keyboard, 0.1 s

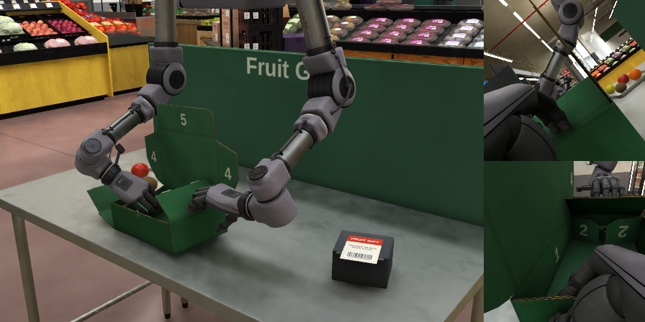R -251 579 1415, 48 78 40, 69 -5 -73, 1, tips 15 32 126, 20 46 123, 5 50 124, -11 54 123, -29 51 110. L -86 529 1203, -51 76 40, 60 65 -48, 53, tips 16 -13 124, 23 -77 125, 5 -85 126, -14 -81 122, -35 -81 109. Base. Camera 1423, -1 31 95, 100 2 0

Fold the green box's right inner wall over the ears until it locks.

R> x1 ring 0 1 0 L> z13
